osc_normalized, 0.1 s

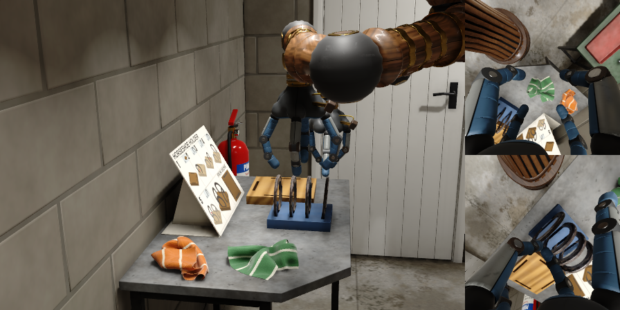R 422 -283 196, 0 0 -100, 100 -1 0, 0, tips 0 -11 177, 135 0 167, 0 9 176, -138 0 164. L 470 190 332, -2 2 -100, 5 100 2, 100, tips 0 60 179, 59 0 179, 0 -60 179, -59 0 179. Base. Camera 364 1432 682, 20 -94 -26, -98 -20 -3

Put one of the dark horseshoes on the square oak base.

[-0.001, 0.022, -0.064, 0.000, 0.000, 0.000, 0.76, 0.000, 0.006, -0.005, 0.000, 0.000, 0.000, 0.000, 0.000, 0.000, -0.007, 0.000, -0.004, 0.000, 0.000, 0.000, 0.000, 0.000, 0.000, -0.03, 0.000, 0.000, 0.000, 0.000, 0.000, 0.000, 0.000, 0.000, 0.000, 0.000, 0.000, 0.000, 0.000, 0.000, 0.000]
